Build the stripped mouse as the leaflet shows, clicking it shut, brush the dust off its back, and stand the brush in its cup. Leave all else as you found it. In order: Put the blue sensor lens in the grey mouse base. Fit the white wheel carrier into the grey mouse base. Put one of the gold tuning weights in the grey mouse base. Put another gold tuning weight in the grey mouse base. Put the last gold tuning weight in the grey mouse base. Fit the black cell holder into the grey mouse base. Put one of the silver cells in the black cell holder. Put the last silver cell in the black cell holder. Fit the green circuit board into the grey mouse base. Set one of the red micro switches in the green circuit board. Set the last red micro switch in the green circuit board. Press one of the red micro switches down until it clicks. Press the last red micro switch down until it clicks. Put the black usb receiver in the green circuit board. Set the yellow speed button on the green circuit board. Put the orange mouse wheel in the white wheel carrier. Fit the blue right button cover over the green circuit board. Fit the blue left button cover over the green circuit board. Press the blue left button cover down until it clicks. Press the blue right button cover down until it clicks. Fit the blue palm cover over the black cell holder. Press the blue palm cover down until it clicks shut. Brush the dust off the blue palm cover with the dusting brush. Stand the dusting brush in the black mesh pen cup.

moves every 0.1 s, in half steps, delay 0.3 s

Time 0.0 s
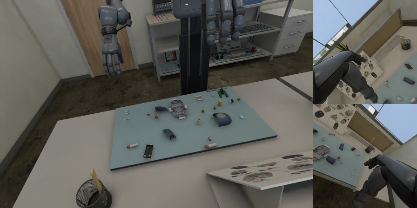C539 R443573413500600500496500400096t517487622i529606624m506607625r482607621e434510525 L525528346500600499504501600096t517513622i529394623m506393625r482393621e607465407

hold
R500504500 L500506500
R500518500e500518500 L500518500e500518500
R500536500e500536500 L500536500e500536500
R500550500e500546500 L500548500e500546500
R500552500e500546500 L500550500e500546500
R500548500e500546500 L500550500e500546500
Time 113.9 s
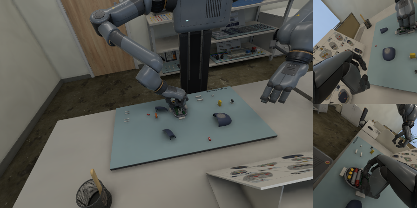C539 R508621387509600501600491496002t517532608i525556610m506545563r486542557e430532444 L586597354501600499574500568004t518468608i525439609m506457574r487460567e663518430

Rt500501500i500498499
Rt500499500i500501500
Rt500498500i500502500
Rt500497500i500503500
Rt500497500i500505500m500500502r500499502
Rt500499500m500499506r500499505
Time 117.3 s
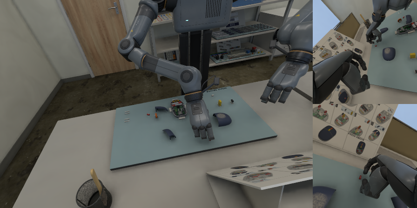C539 R529620341522598498487501401004t517531608i525562609m506544575r487541567e457562432 L586597354501600499574500568004t518468608i525439609m506457574r487460567e663518430

R500508500
R500504500500500500500
hold
hold
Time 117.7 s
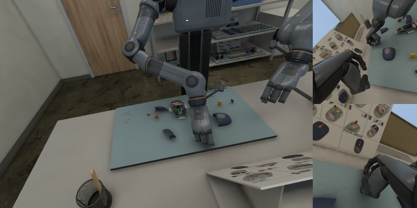C539 R530624339522597496480501402004t517531608i525562609m506544575r487541567e462565430 L586597354501600499574500568004t518468608i525439609m506457574r487460567e663518430

R499504501t500497500i500503500
R500510503
Ri500502500
R500504500
hold
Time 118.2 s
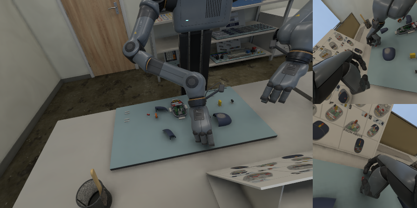C539 R530625339522597496480500402005t517531608i525562609m506544575r487541567e462565431 L586597354501600499574500568004t518468608i525439609m506457574r487460567e663518430

R500500500
hold
hold
Rt500505500i499495500
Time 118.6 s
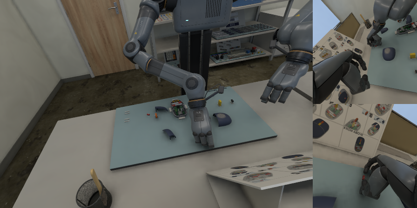C539 R530626339522597496480500402009t517529608i526564609m506544575r487541567e462565431 L586597354501600499574500568004t518468608i525439609m506457574r487460567e663518430

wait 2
Ri499495500
Rt500501500i500495500
Rt500502500
Rt500500499i500499499
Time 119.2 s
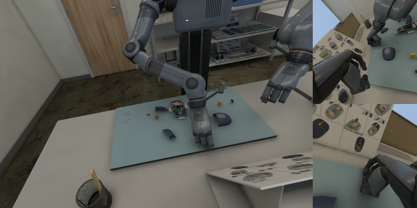C539 R530626339522597496480500402002t517533608i525559609m506544575r487541567e462565431 L586597354501600499574500568004t518468608i525439609m506457574r487460567e663518430

Rt501503498i500498498m500500497r500500498
R500498500r500500497
R500490500t501504498i500496498m500500497
R497478506i500496499m500500497r500500497
